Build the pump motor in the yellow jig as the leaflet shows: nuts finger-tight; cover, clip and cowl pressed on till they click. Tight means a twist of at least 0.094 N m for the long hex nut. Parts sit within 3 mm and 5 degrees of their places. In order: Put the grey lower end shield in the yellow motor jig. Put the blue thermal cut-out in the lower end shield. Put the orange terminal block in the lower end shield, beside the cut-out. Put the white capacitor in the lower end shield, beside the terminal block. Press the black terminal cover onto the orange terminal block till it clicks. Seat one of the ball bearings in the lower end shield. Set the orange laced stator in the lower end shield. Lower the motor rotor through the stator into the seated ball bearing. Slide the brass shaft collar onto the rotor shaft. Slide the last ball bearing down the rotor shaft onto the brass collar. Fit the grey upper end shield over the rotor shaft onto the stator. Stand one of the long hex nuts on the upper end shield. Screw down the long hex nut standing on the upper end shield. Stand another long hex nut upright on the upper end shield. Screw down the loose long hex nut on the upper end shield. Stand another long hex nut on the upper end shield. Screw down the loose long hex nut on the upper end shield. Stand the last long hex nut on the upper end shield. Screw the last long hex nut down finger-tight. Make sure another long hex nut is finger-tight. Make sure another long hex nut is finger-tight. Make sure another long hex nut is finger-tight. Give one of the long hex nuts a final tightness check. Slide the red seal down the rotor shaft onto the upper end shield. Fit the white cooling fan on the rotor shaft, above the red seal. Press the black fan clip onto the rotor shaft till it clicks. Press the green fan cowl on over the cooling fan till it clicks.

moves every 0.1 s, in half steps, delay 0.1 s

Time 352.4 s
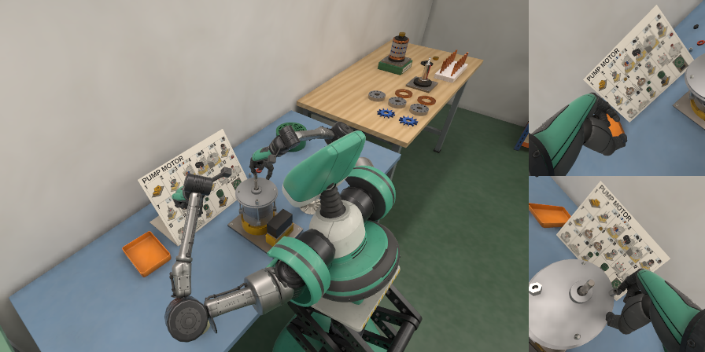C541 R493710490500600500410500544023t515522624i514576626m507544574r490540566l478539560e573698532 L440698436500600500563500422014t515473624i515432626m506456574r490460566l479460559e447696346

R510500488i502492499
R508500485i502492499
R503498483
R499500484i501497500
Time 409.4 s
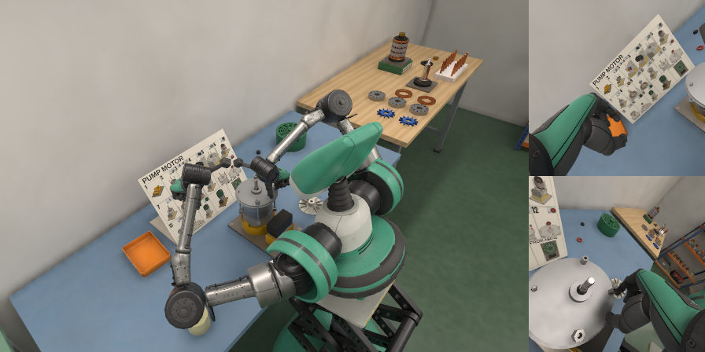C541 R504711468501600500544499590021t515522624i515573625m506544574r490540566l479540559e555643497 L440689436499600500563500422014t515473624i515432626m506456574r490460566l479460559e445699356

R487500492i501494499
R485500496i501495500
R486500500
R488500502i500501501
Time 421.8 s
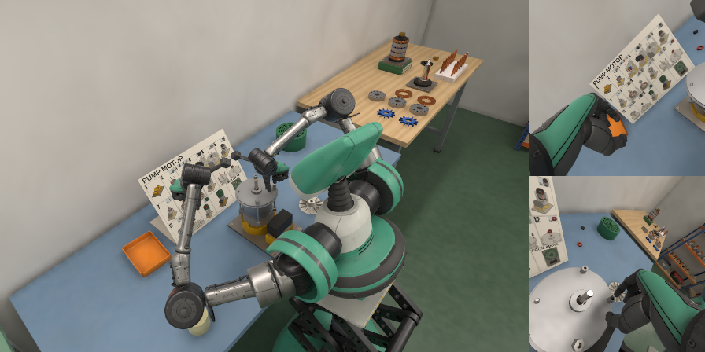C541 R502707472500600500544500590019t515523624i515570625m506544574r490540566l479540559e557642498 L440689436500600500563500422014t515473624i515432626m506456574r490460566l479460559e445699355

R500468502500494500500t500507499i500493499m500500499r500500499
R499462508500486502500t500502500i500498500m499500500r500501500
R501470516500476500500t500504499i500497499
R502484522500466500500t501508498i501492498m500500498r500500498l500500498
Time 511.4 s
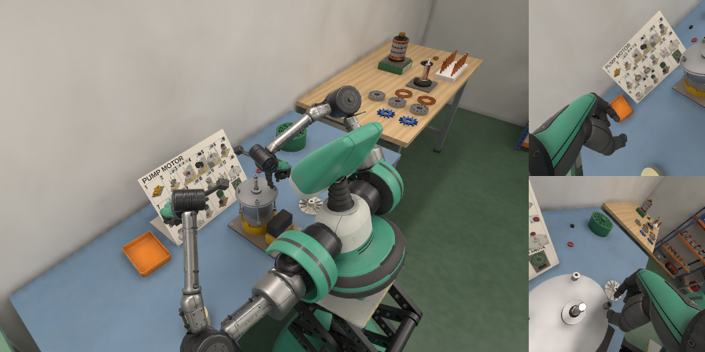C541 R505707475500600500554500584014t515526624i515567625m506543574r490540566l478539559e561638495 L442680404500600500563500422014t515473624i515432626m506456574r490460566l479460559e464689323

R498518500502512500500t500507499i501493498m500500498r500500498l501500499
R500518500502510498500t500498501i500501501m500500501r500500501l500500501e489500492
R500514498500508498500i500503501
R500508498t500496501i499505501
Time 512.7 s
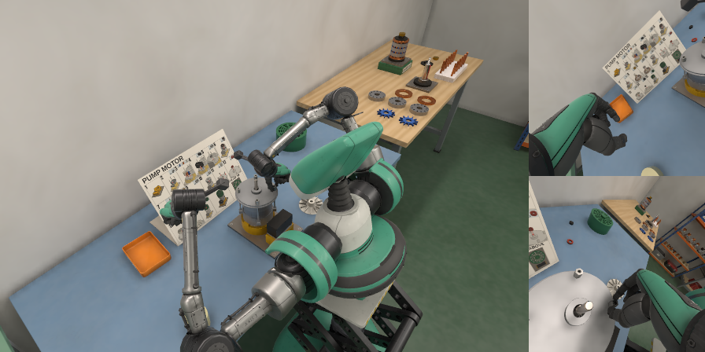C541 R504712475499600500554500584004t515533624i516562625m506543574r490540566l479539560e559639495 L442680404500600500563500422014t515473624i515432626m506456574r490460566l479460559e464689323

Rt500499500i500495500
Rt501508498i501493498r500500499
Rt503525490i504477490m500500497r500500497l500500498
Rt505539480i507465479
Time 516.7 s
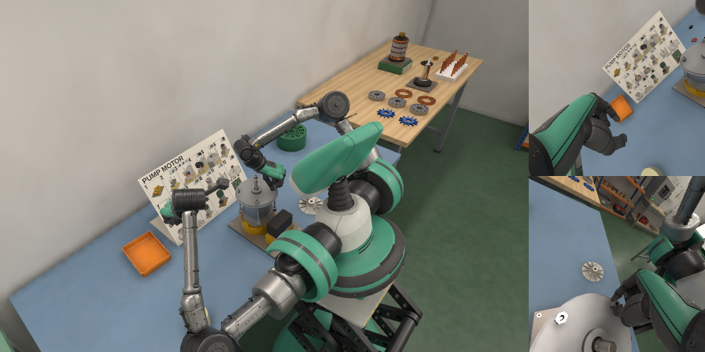C541 R504712476500600501599500515000t505538622i518554624m506545563r490543556l478542551e554643497 L442680404500600500562500422014t515473624i515432626m506456574r490460566l479460559e464689323

R501498494500502500500
hold
hold
R499496494498512500500
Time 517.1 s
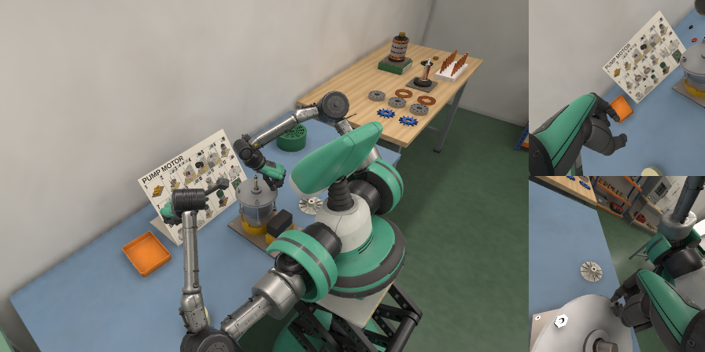C541 R504712476500600501599500514000t505538622i518554624m506545563r490543556l478542551e554644497 L442680404500600500562500422014t515473624i515432626m506456574r490460566l479460559e464689323

R499496494498522500500t525541474i507467478
R499496494498518502500
hold
hold
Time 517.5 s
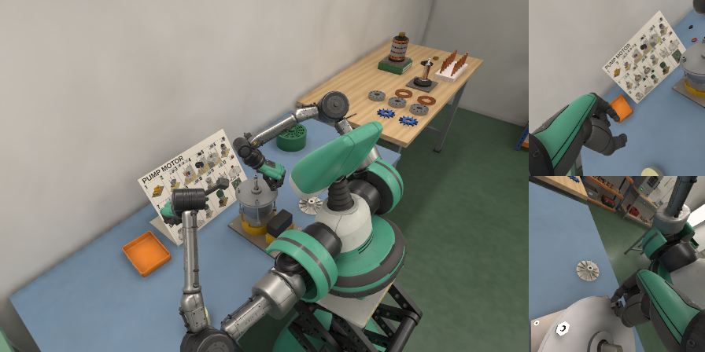C541 R504712476500600501600500504000t503539622i518553624m506545563r490543556l478542551e554644498 L442680405500600500563500422014t515473624i515432626m506456574r490460566l479460559e464689323

R500498498500500500500
hold
hold
hold
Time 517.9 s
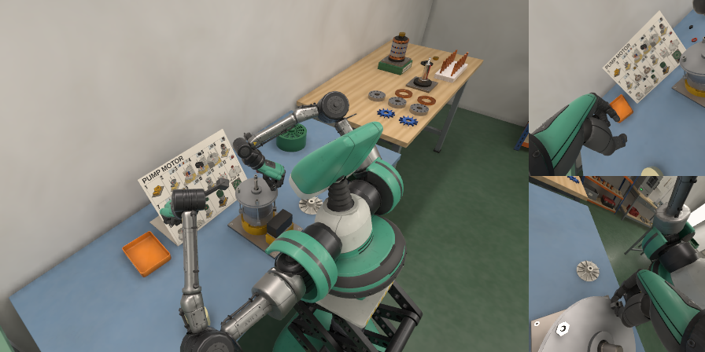C541 R504712476500600501600500504000t503539622i518553624m506545563r490543556l478542551e554644498 L442680404500600500563500422014t515473624i515432626m506456574r490460566l479460559e464689323

R500500500500500500500
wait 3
Rt525540477i506468480
Rt514520493i502484492
Rt500499500i499500500
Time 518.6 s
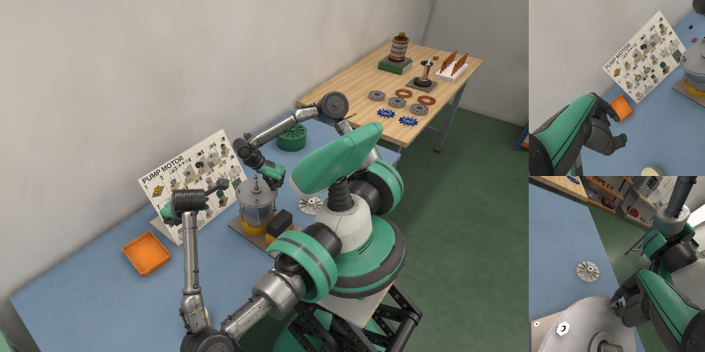C541 R504712476501600502600499504000t503539622i518553624m506545563r490543556l478542551e554644498 L442680404500600500563500422014t515473624i515432626m506456574r490460566l479460559e464689323

Ri499501500
Rt500498500i498502500
Rt501498500i499502500
Rt502497500i499503500
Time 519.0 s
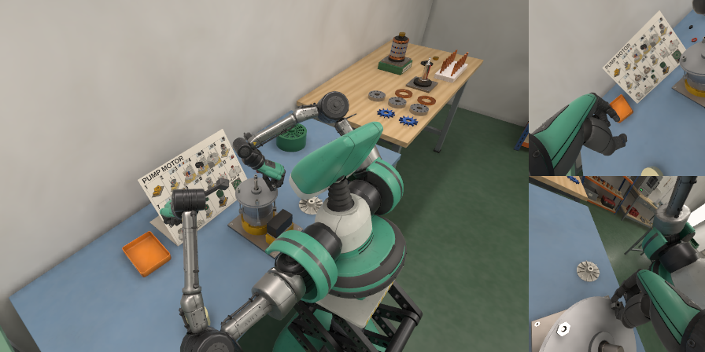C541 R504712476501600501600499504000t501537622i518555624m506545563r490543556l478542551e554644498 L442680404500600500562500422014t515473624i515432626m506456574r490460566l479460559e464689323

Rt508489502i498512501m500501503r500499502l500499503
Rt513488502i498515501m500498507r500498506
Rt512492502i498513501m500499504r500499504l501498506
Rt506498501i499503500m500499506r500497504
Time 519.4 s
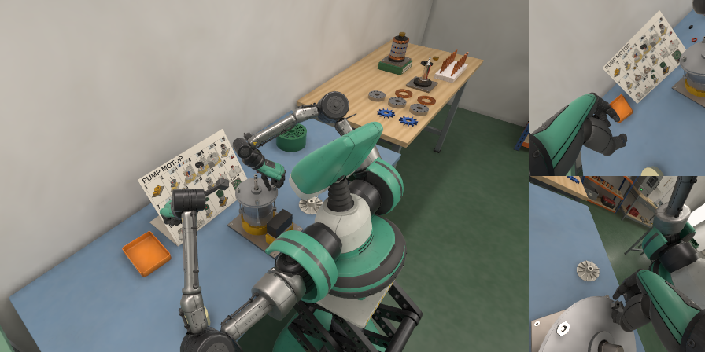C541 R504712476500600501600500504013t508527623i516566625m506545566r490542558l478541553e554644498 L442680404500600500563500422014t515473624i515432626m506456574r490460566l479460559e464689323

Ri500497500m500500505r500498504l500500503
Rt501502500i500496500m500500502l500500502
Rm500500502l500500502
Rm500500502r500501502
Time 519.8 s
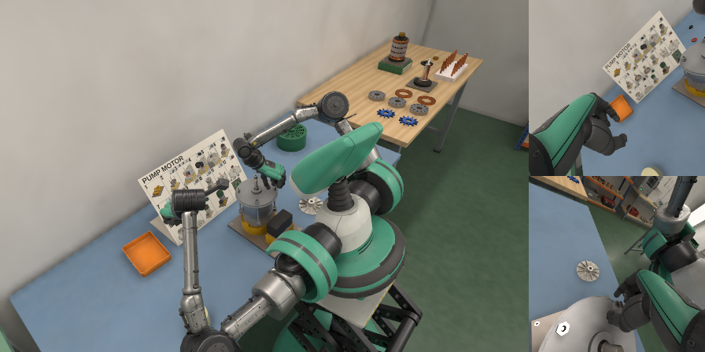C541 R504712476500600501600499504015t514526624i515568625m507544572r490539564l478540558e554644498 L442680404500600500563500422014t515473624i515432626m506456574r490460566l479460559e464689323

hold
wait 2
R501476496498502502500t500496500i500504500
R501454492
R499434494
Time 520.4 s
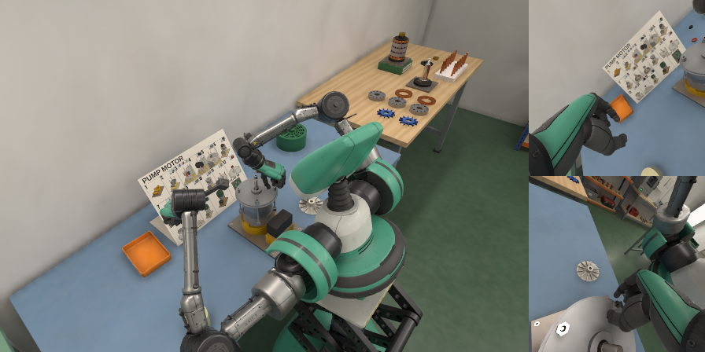C541 R504711476500600501600500504015t515526624i515568625m507543574r490540566l479539559e554644498 L442680404500600500563500422014t515473624i515432626m506456574r490460566l479460559e464689323

R500428498500498500500e511480482
R496434501500486500500e512466462
R494452503500472500500e511458442
R493474505500464500500e506468450
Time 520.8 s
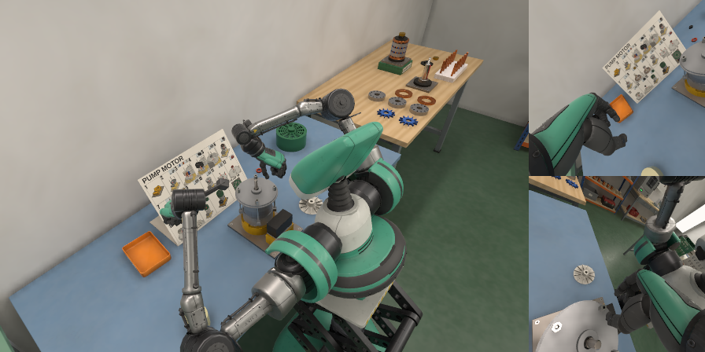C541 R504697475499600500600501507020t515523624i515571625m507544574r490540566l479539559e557639494 L442680404500600500563500422014t515473624i515432626m506456574r490460566l479460559e464689323

R493490507500462500500e502484473
R491498508500460500500e501496492
R493500507500460500500
R493502507500460500500
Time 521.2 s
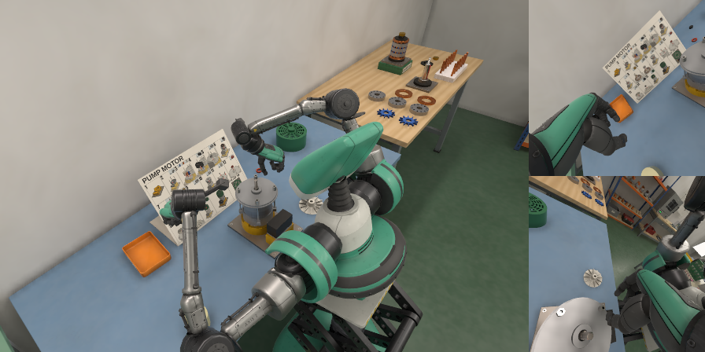C541 R502694477499600500595501533020t515523624i515571625m507544574r490540566l479539559e558635487 L442680404500600500563500422014t515473624i515432626m506456574r490460566l479460559e464689323

R493500507500460500500
R491500506500460500500
R491498506502462500500e506496501
R493500507502462500500e511496502
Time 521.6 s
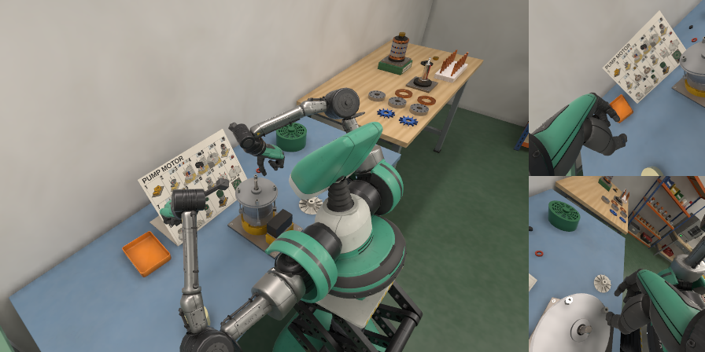C541 R500694478500600499581501558020t515523624i515571625m507544574r490540566l479539559e559636489 L442680404500600500562500422014t515473624i515432626m506456574r490460566l479460559e464689323

R493498507500460502500e513496506
R493500507500460502500
R491498508500460500500
R491500506500462500500
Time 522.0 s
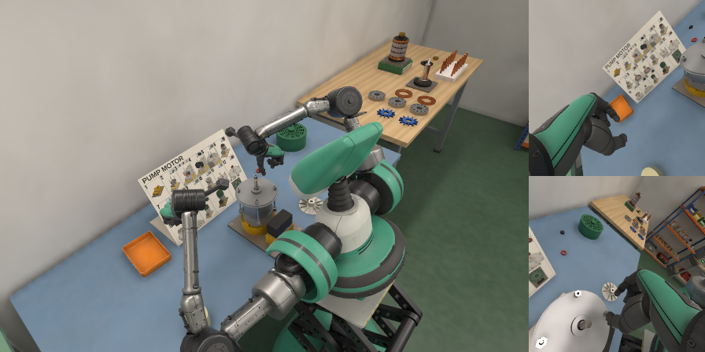C541 R499694479500600500562500578020t515523624i515571625m507544574r490540566l479539559e561635490 L442680404500600500563500422014t515473624i515432626m506456574r490460566l479460559e464689323

R493500505500462500500
R493500505500460500500
R493500507500460500500
R491500508500460502500e521500515
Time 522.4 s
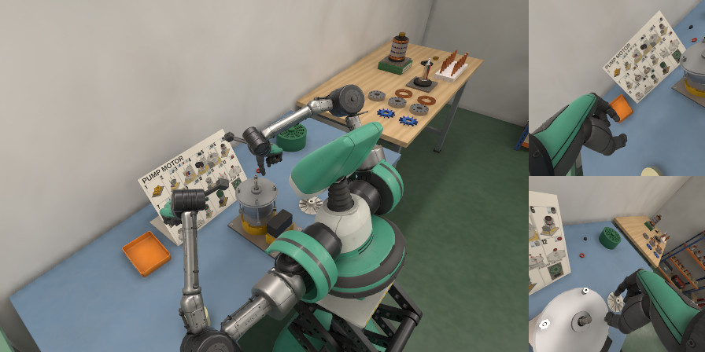C541 R497694481500600499538500593020t515523624i515571625m507544574r490540566l479539559e563636494 L442680404500600500563500422014t515473624i515432626m506456574r490460566l479460559e464689323

R491500508500462502500
R493498505500462500500
R493500505500460500500
R493500507500460500500
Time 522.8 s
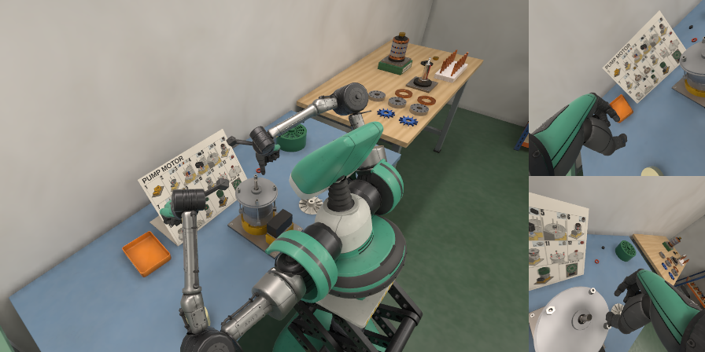C541 R495694482500600500511500599020t515523624i515571625m507544574r490540566l479539559e567637497 L442680404500600500563500422014t515473624i515432626m506456574r490460566l479460559e464689323

R493500507500460500500
R493500507500462500500
R491498506500462500500e516526536
R491500506500460500500e514530538
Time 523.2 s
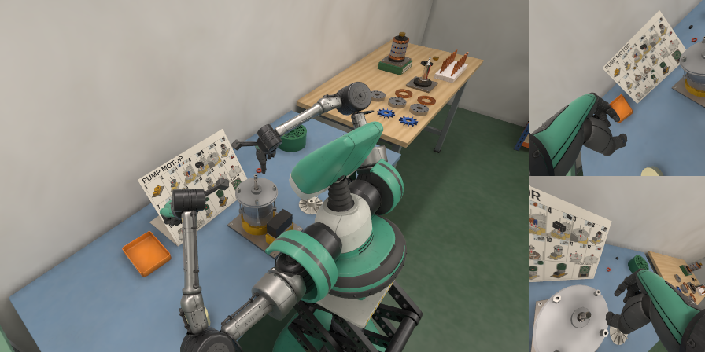C541 R493694484501600500482500598020t515523624i515571625m507544574r490540566l479539559e572639502 L442680404500600500563500422014t515473624i515432626m506456574r490460566l479460559e464689323

R491500508500460500500
R493500507500462502500
R495500507498462500500
R493500507498460500500
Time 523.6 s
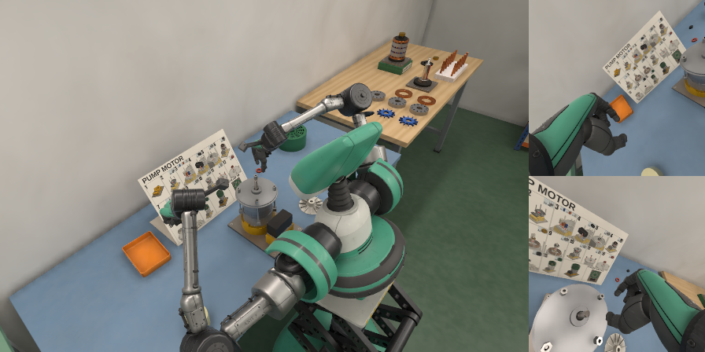C541 R491694485501600500456500590020t515523624i515571625m507544574r490540566l479539559e575644509 L442680404500600500562500422014t515473624i515432626m506456574r490460566l479460559e464689323

R491498508500460500500
R491500506500460500500
R491500508500462502500
R493500507500462502500
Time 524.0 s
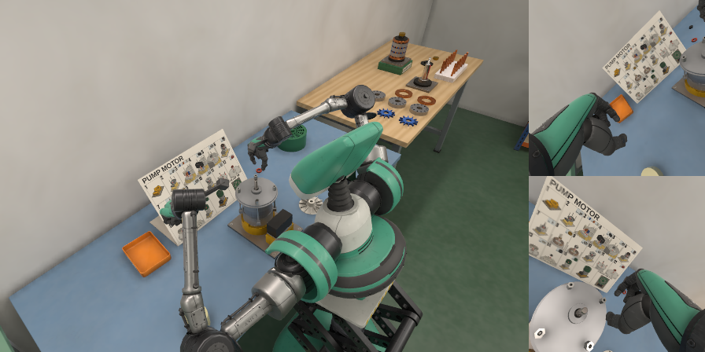C541 R490694486502600500432501574020t515523624i515571625m507544574r490540566l479539559e579649514 L442680404500600500563500422014t515473624i515432626m506456574r490460566l479460559e464689323

R493498505500460500500e521520519
R493500505500460500500e519520517
R493500507500460500500e517524518
R493502507500460500500e513528518
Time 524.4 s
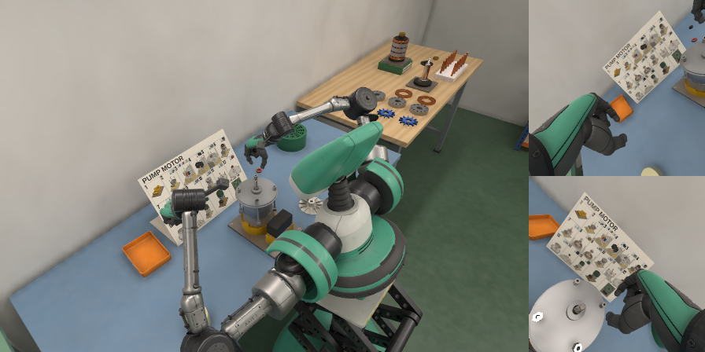C541 R488694488501600501414501552020t515523624i515571625m507544574r490540566l479539559e583654518 L442680404500600500563500422014t515473624i515432626m506456574r490460566l479460559e464689323

R491506508498462500500e511528516
R493528505498468500500
R495550505500474500500
R498554502500484500500
